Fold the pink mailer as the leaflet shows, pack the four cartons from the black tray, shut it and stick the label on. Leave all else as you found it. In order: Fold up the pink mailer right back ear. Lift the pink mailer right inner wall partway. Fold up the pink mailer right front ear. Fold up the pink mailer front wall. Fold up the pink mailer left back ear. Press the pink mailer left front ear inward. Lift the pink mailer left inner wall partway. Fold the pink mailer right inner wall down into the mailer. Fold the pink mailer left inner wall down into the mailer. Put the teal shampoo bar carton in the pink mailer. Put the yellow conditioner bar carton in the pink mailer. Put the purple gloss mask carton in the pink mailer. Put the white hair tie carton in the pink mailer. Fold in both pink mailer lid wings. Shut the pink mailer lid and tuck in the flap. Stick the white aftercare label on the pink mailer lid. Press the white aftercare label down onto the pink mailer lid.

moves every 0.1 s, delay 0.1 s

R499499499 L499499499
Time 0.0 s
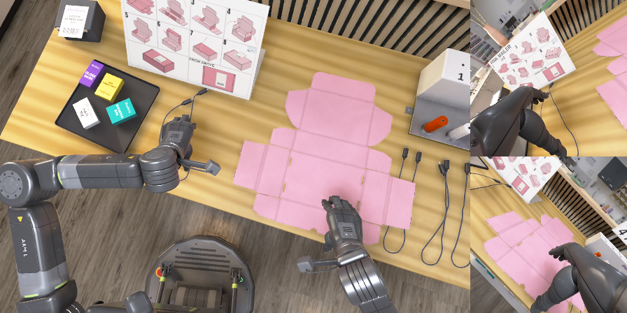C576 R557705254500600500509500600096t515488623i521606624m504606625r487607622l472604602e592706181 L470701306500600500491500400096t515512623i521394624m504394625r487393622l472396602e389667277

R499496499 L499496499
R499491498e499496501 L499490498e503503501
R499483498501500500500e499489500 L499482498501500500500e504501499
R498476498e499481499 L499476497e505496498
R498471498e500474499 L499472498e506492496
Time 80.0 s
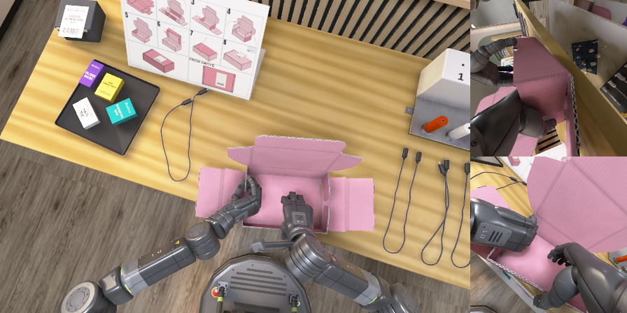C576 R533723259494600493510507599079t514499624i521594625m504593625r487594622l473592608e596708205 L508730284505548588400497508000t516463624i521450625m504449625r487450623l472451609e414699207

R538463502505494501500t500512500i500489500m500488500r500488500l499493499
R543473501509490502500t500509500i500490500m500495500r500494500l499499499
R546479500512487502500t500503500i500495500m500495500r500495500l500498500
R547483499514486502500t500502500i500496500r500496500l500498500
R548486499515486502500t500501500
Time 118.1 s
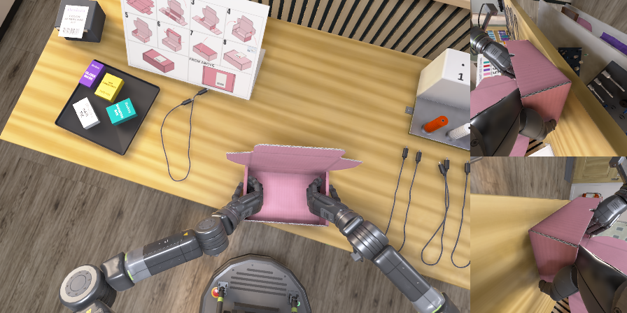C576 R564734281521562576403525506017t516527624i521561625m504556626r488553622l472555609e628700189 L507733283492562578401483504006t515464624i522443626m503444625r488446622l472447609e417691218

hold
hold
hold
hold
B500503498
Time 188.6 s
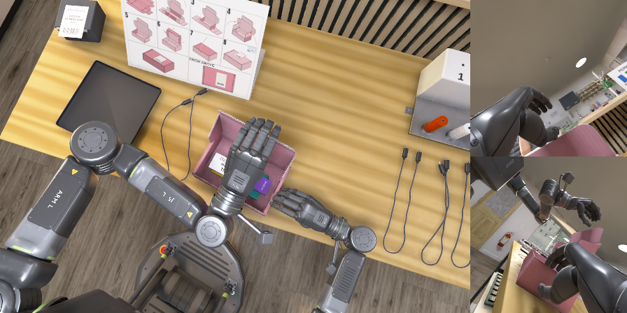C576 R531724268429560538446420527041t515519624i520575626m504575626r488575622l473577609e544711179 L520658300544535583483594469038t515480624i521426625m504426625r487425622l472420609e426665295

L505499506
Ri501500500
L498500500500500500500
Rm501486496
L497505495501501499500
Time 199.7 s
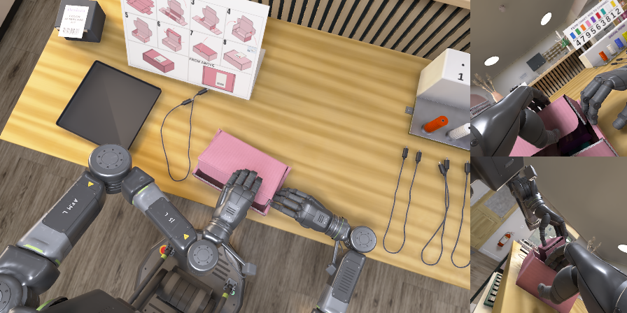C576 R531724268429560538447420527040t515519624i521574625m504574625r488575622l473577609e544711179 L510705277529581550459558430046t515484624i521423625m504423625r487422622l472420609e426685288

hold
L500504502500500500500
Ri499500499 L499510501498500501500
L499515501496500502500
Ri499500500 L499515502495500503500t500499500
L499513502494500503500
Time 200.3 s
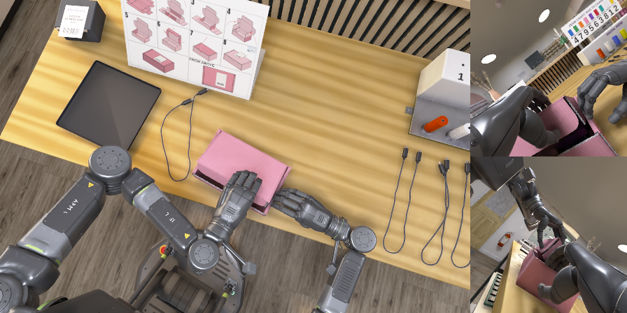C576 R531724268429560538447420527040t515519624i521574625m504574625r488575622l473577609e544711179 L510708277528583548458556428047t515485624i521423625m504423625r487422622l472420609e425686287

Ri501500500 L499511502494500504500t501497500
Ri501500500 L498508499493500504500t501499500i500498500m500498500r500498500l500498500
L496506495493500504500m500498500
L494504492493500503500t500499500i499496500m500496501r500496500l500496500
L492504490494500503500t500498500m500498500
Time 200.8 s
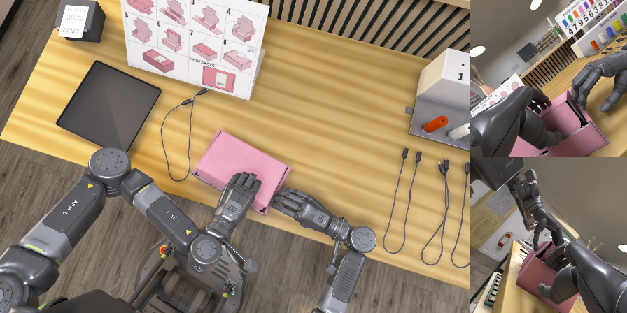C576 R531724268429560538447420527040t515519624i521574625m504574625r488575622l473577609e544711179 L509712275522590538455544423054t516487625i521418625m504418625r487421622l472418609e425688286

R500501498 L490505491496500502500t499502500i499498500m500498500r500496500l500496500e498502499
R505491495 L488509495t499503500
R511480493m500487496 L486512500501500500500
R514471492m500497499 L485514502502500499500m500503500
R511473493m500510503 L486511503i500502500
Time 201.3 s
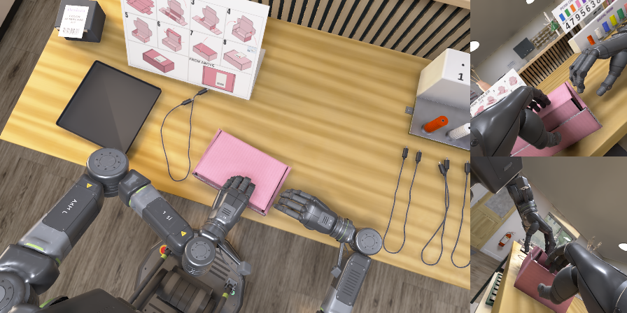C576 R534720266430561537446421528034t515519624i521574625m504562622r488575622l473577609e546710178 L504716273520591535454541421061t515490625i521414625m504413626r487416622l472414609e422690286

R505484496m500511503 Lm500504500
Rm500508502 L495502501i500502500
Lm499504499
Rm500502500 Lm499505499
Li501501500
Li501501500
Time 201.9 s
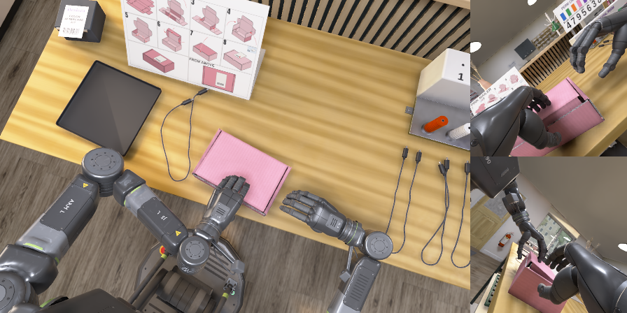C576 R536714264430561536446421529040t515519624i521574625m504574625r488575622l473577609e548708177 L502719274521591536454542422059t515490625i521416625m504415625r487416622l472414609e418692286

R498499500 Lm500504500
Li500501500m500504500
R498499500 Lm500505500
R498499500
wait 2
L498504500
L497509500m501504500
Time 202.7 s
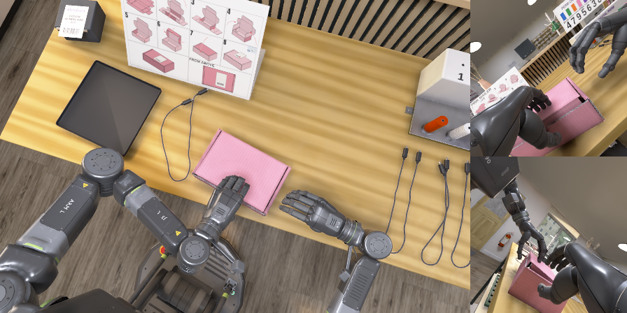C576 R536714265430561536446421528040t515519624i521574625m504574625r488575622l473577609e548708177 L502719274521591536454542422058t515490625i521417625m504417625r487416622l472414609e418692286

L496513499
L497513499
L498508499m500502499
L498503500
L498493499m500502500e503495503
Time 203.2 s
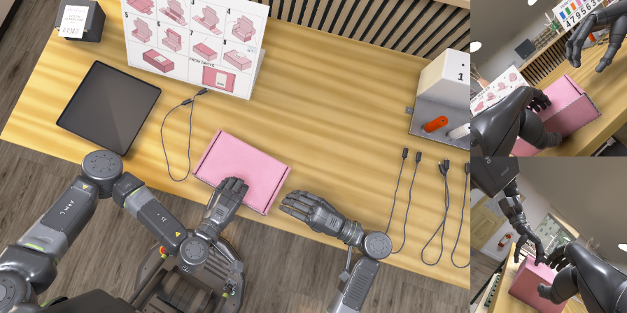C576 R536714265430561536446421528040t515519624i521574625m504574625r488575622l473577609e548708177 L501723273522590537454543422058t515490625i521417625m504418625r487416622l472414609e417694285

L497481498e506491504
L497471496m500501501e508489505
L496471495m500498501e508490503
L497480496
Lm500498500
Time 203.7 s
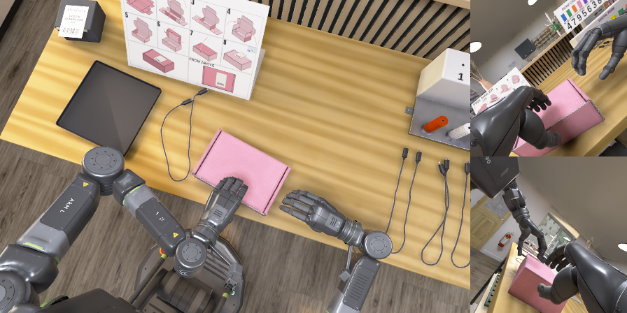C576 R536714265430561536446421528040t515519624i521574625m504574625r488575622l473577609e548709177 L500715272521591536454542421057t515490625i521417625m504419625r487416622l472414609e419690287

hold
hold
Li499499500
Lt500502500i499496500m500505498r500501500
Lt500509501i497489501m500519489r501516495l501507500
Lt500517500i496483500m501536468r502537477l504529494
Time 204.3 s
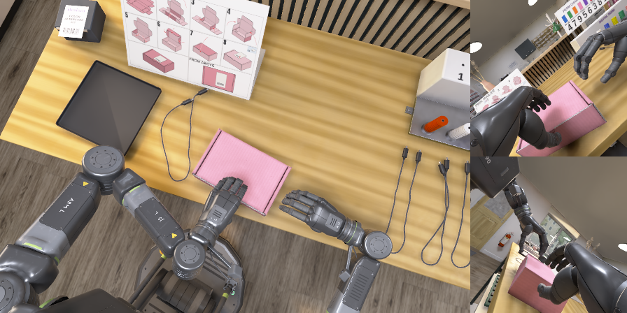C576 R536714265430561536446421528040t515519624i521574625m504574625r488575622l473577609e548709177 L500713272521591536454542421059t515491625i520415626m504420624r487417621l472414609e420689287

Lt500519498i495483498m502532460r502539459l507546472
Li497489497m502518463r500525454l505537455
Lm501505480r501508469l502516459
Ll500501481
Lm500500497r501500495l501500496
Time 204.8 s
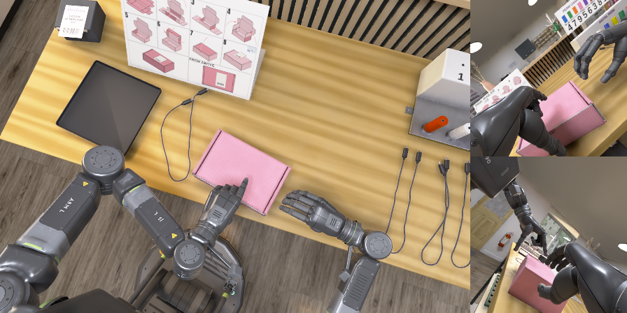C576 R536714265430561536446421529040t515519624i521574625m504574625r488575622l473577609e548709177 L500713272521591536454542421070t515511623i515397625m506457576r490460569l478462564e420690287

Ll501500498
hold
R499496499500501498500t500503500i500497500m500497500r500496500l499497500 L496495501502499499500t501492501i500504501l500499497
R499487497499502492500t500509500i500491500m500491500r500490500l499491500 L488486504505498495500t501487501i500510501
R498478495499503485500t500511500i500489500m500489500r500488500l500489500e514489484 L479479509509498491500t500485501i499511500
R496475495499504482500t500510500i500490500m500490500r500495500l500490500e517486482 L470478516510497489500t500488500
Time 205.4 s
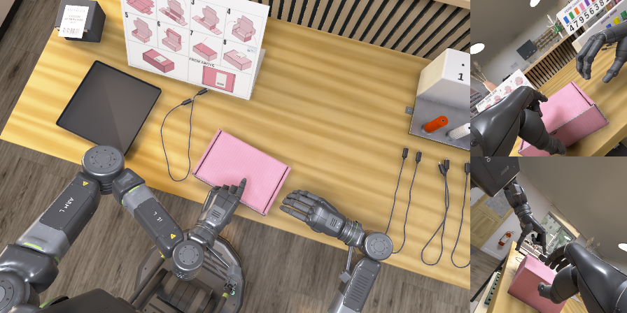C576 R536714265431562537445422529037t515521624i521573625m504573625r488573622l472575609e549708176 L499712272521590538455543422064t515507624i515401626m506456574r490460566l479461560e419689288

R494476496500504481500t500501500i500499500m499500500r500496500l500495500 L465482523510497489500t500488500i500508499
R493479499500504482500i499500500m499500500r500499500l500499500 L464487527509498491500t500487500i500512500e454489512
R492480501500504482500t499502500i500498500m500498500r500497500l500499500 L464491530508498492500t499487500i500513500e449487510
R491483503499504482500 L464493531507498493500t500490500i500512500e447485507
R489485504499504482500 L464495531506498494500t500491500i500512500e445485503
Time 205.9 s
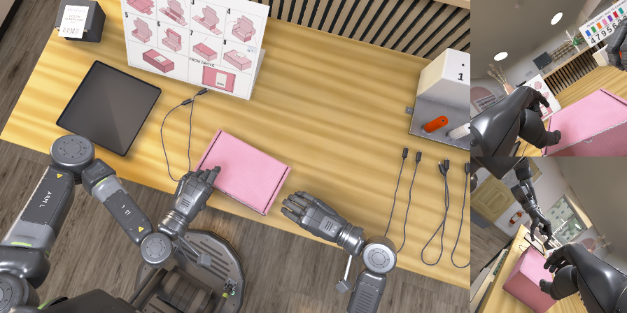C576 R535703263457581539425444535020t515529624i521563625m504564625r487563622l472565609e556702169 L484703284535578553468562429031t515484624i515420625m506456574r490460566l479461560e400684294

R487488507499504482500t500503500i500498500 L465497531505498494500t500492500i500511500e445485499
R485490509499504482500t500499500i499500500 L465498532505499495500t500493500i500505500e445484495
R483492511499503482500t500501500i500499500 L465499532505499495500t500497500i500504500e446482492
R482494513499503482500i500501500 L465499533505499495500e449482488
R480496515500504482500t500501500 L466500533504498495500t501495499i501508499m500500499r500500499l500500499e453482486
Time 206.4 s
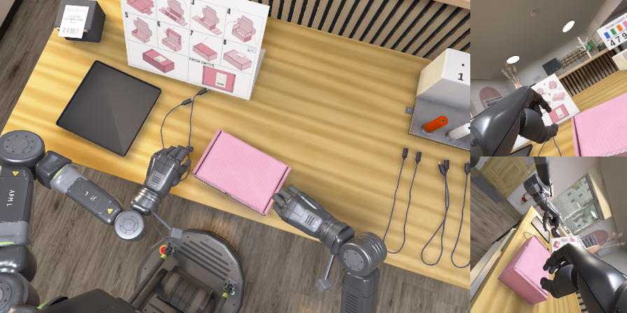C576 R530699267486591539414470541014t515532624i521560625m504561625r487561622l472564609e560695173 L468701300540569560476571434014t515473625i515433626m506457574r490460566l479461560e374677293

R482499514500504484500 L466501533504498496500t500499500i500502500m500500501r499500500l500500499e456482484
R488499509500502490500 L467501533504499496500i500499500m500500501l501500500e460482483
L467501533504499496500r500500501l500500501e464483482
L467501532504499496500e468484482
L467501532504499496500
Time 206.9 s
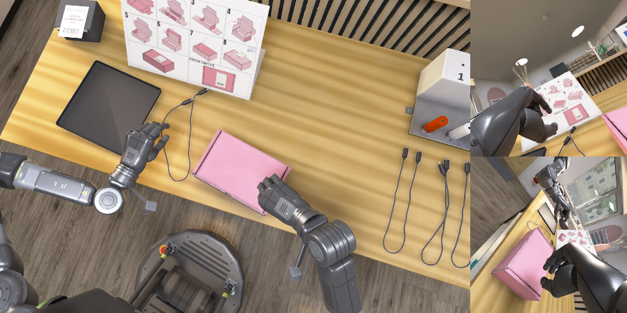C576 R524698273508592538412489545013t515533624i521561625m504561625r487561622l472564609e560693181 L454701315544562565482577438011t515472624i515436625m506457575r490460566l479461559e353668286

L467502533504499497500
L468503533503499497500
L468503533503499497500
L468503533503499496500
L468503533503499497500
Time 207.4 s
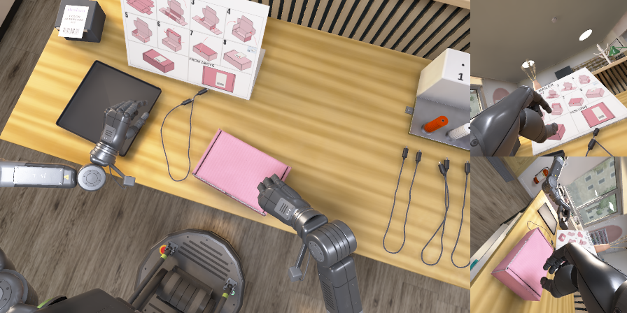C576 R524698272507592538412488545013t515533624i521561625m504561625r487561622l472564609e560692181 L437703333546555569488581443012t515472625i515435625m506456575r490460566l478461560e341662278

L472502529503499497500
L482501518
hold
hold
hold
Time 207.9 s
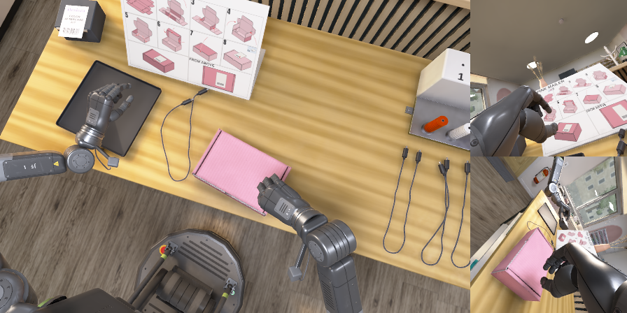C576 R524698273507592538412488545013t515533624i521561625m504561625r487561622l472564609e560693181 L426704345548551571492584446012t515472625i515435625m506456575r490460566l478461560e338660275

hold
hold
R502499499 L502498498
R503500498 L503498498
hold
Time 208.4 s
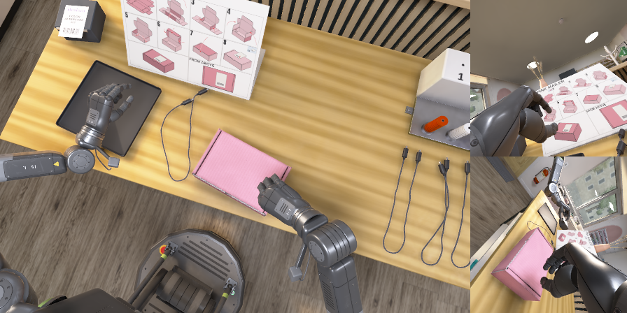C576 R524698272507592538412488545013t515533624i521561625m504561625r487561622l472564609e560692181 L426704345548551572492584446012t515472625i515435625m506456575r490460566l478461560e338660275

hold
hold
L500499499
B499504501
B496514501
B493526501
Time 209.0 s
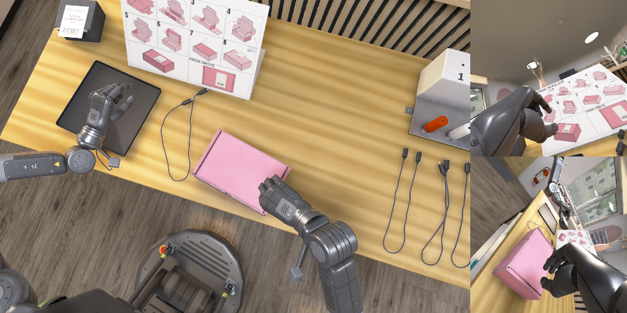C576 R525698272507592538412488545013t515533624i521561625m504561625r487561622l472564609e560692180 L426703344548551572492584446012t515472625i515435625m506456575r490460566l478461560e338660275

B490537501
R493497501 B488546502
B486553503
B484557503
B483560503
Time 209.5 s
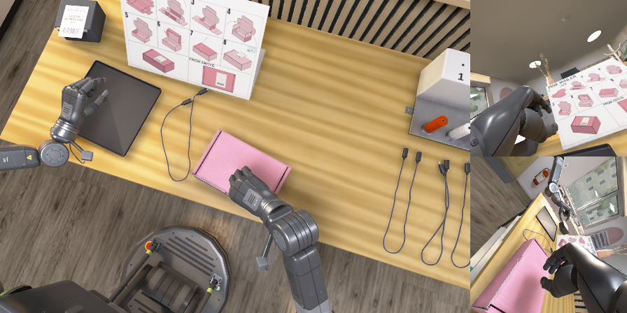C576 R504698278507592538411488544013t515533624i521561625m504561625r487561622l472564609e540692187 L405704350547551572493584446012t515472625i515435625m506456575r490460566l478461560e317660280

B484560502
B485557502
B486551502
B488543502
B491534502
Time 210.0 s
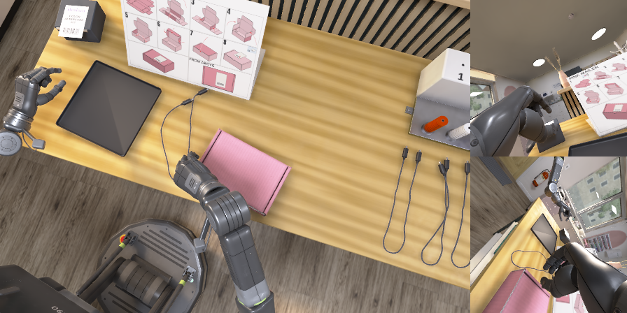C576 R472698287507592538411489544013t515533624i521561625m504561625r487561622l472564609e510692196 L373704358547551572493584446012t515472625i515435625m506456575r490460566l478461560e286660287

B494524501
B497511500
hold
hold
hold
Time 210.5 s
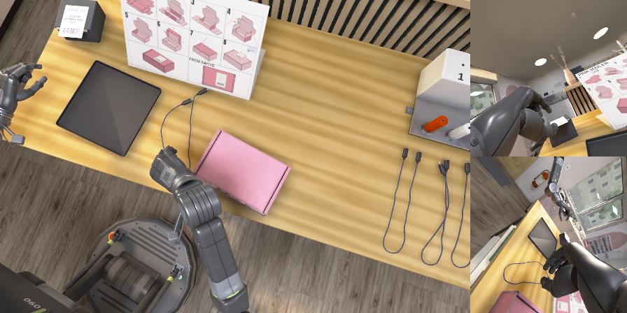C576 R461698290507592538411488544013t515533624i521561625m504561625r487561622l472564609e500692198 L362704360547551573493584446012t515472625i515435625m506456575r490460566l478461560e275660290

hold
hold
hold
hold
hold
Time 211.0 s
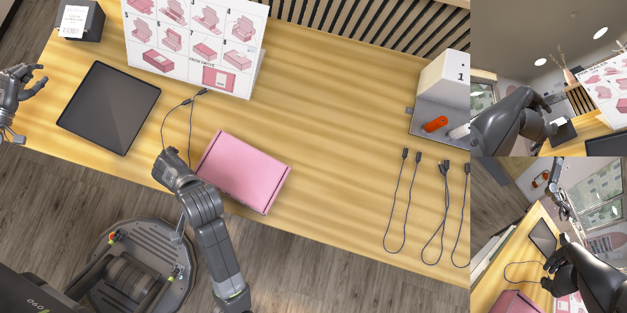C576 R462698290507592538411488543013t515533624i521561625m504561625r487561622l472564609e500692199 L362704360546551573493584446012t515472625i515435625m506456575r490460566l478461560e276660289

L505504517
L507510536
L509513549
L509514551
L509513550
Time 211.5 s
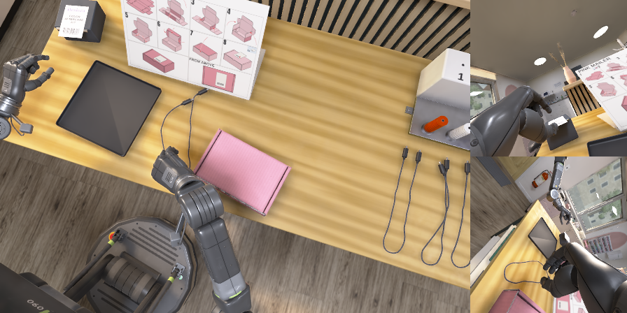C576 R462698290507592538411488544013t515533624i521561625m504561625r487561622l472564609e500692199 L364706369546551572493584446012t515472625i515435625m506456575r490460566l478461560e281664294

L508512545e529512520
L506507529
hold
hold
hold
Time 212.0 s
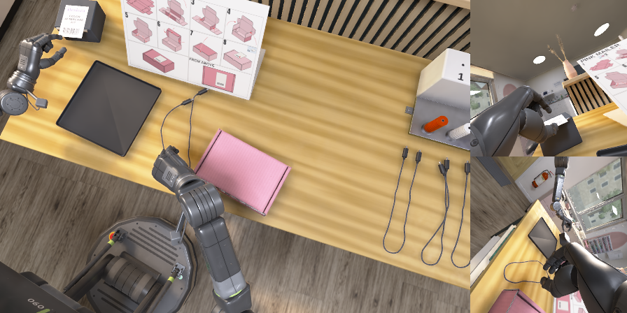C576 R462698290507592538411488544013t515533624i521561625m504561625r487561622l472564609e500692199 L368712389547551572493584446012t515472625i515435625m506456575r490460566l478461560e291669301

hold
hold
L501506505
L501513510
L502516514
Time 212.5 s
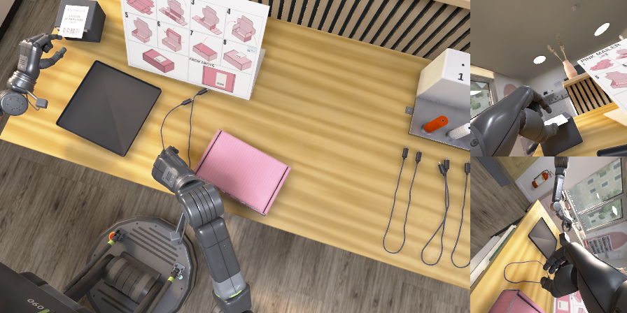C576 R462698290507592538411488544013t515533624i521561625m504561625r487561622l472564609e500692199 L368713390546551573493584446012t515472625i515435625m506456575r490460566l478461560e291669301

L502514516
L503509519
L502506520
L502502519
L502499515
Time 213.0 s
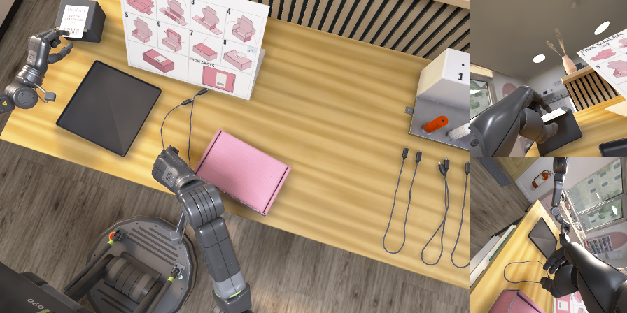C576 R462698290507592538411488544013t515533624i521561625m504561625r487561622l472564609e500692199 L369719398547551572493584446012t515472625i515435625m506456575r490460566l478461560e299674304

L502497508
L500498503
hold
Lt500496500i500503500
Lt500494500i500505500
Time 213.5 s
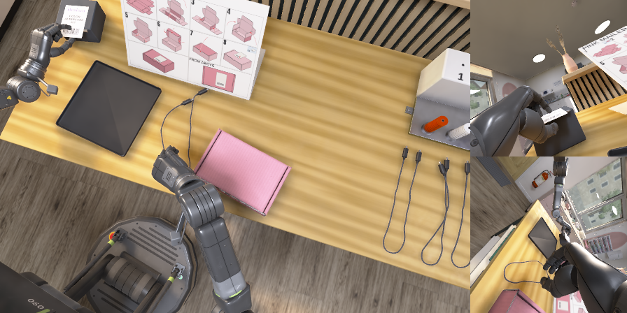C576 R462698290507592538411488543013t515533624i521561625m504561625r487561622l472564609e500692199 L369720403546551573493584446012t515472625i515435625m506456575r490460566l478461560e303675305

Lt500494500
Lt500495500i500505500
Lt500495500i501505500
Lt500495500i501505500
Lt500495500i501505500
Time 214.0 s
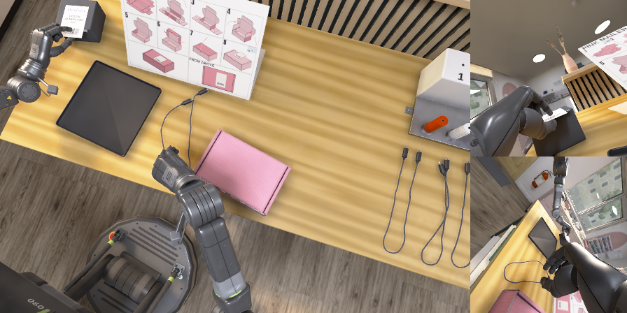C576 R462698290507592538411488544013t515533624i521561625m504561625r487561622l472564609e500692199 L369720403546551573493584446000t515464625i516441626m506456575r490460566l478461560e303675305

Lt500495500i501505500
Li500504500
L500498499t500495498i500505498m500500499r500500499l501500499
Lt501491496i501509496m500500497r500500497l501500497
Lt501489495i502512494
